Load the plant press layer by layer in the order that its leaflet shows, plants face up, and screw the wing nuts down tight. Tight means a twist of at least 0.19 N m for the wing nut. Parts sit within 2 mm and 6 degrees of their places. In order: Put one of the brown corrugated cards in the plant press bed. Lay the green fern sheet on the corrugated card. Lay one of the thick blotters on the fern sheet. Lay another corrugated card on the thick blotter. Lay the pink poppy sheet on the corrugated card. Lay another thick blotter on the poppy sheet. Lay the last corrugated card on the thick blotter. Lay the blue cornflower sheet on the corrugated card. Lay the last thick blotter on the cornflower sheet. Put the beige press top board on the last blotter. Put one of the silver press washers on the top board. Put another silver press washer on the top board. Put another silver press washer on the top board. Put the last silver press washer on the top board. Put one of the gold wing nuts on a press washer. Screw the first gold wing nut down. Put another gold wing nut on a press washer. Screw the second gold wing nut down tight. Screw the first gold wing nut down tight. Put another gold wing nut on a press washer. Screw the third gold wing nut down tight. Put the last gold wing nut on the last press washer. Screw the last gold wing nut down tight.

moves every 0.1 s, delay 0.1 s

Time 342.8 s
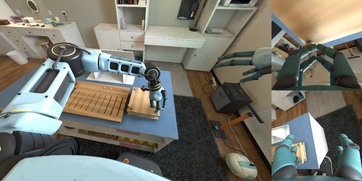C551 R603561328488582557588535467112t519434631i519566631m481566631r481434631e624547228 L534612311532592476560501580000t518508630i519492630m481492630r481508630e442546317 E517550

L504501472t500505500i500499501m500499501r500501501
L493501470t500503500i500501500m500502500r500498500
L482501471t500502500i500501501m500503500r500497500
L475501478t500502500i500495501m500502500r500502500e478492498
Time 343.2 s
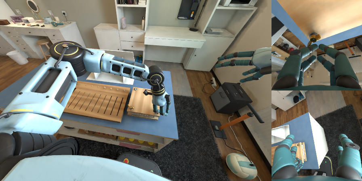C551 R603561328488582557588535467112t519434631i519566631m481566631r481434631e624547228 L534612303532592476560500580001t518513631i519495630m481492631r481508631e441545317 E517550

L471501488t500490495i500513493m500516491r500485492e475492497
L474501501t500477487i500529478m500531477r500469477
L480502513t500471481i500538466m500538465r500461465
L490502523t500474484i500534470m500537467r500462467
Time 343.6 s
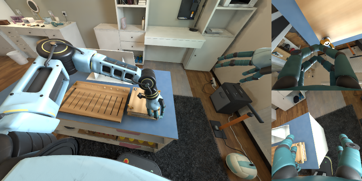C551 R603561328488582557588535467112t519434631i519566631m481566631r481434631e624547228 L526612301533591476560499580000t518509628i519499627m481496629r481505629e434543316 E517550

L500502528
L512501529
L521501524t501475484m500537467
L526501514
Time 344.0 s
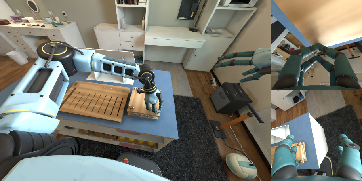C551 R603561328488582557588535467112t519434631i519566631m481566631r481434631e624547228 L528612310532591476560500580000t518508628i519499627m481496629r481505629e436545317 E517550

L526501502t500477486i500531474m500534471r500465471
L520501490t500483490i500524481m500527479r500472479
L512501479t500489494i500516488m500520486r500479486
L501500472t500495498i500508495m500511493r500488493
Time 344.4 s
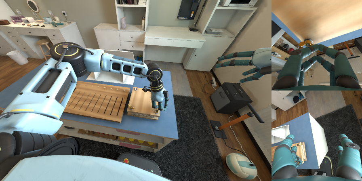C551 R603561328488582557588535467112t519434631i519566631m481566631r481434631e624547228 L536612309532592476560500580000t518509628i519499627m481496629r481506629e443546317 E517550

L490500469t500502500i500498500m500501498r500498498
L481501472t500505501i500494502m500497500r500503500
L474502480t500504501
L472502491t500502501
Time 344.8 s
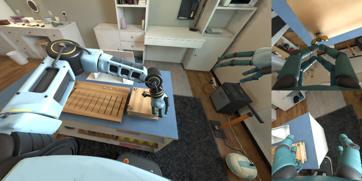C551 R603561328488582557588535467112t519434631i519566631m481566631r481434631e624547228 L530612300533592477559499580003t518514629i519495628m481492629r481508629e439544317 E517550

L474501504t500489495i500513492m500516491r500484491
L482501515t500476487i500530478m500531477r500468477
L491501524t501472482i500534470m500536468r500464469
L503501528t501478487i500528477m500532473r500468474
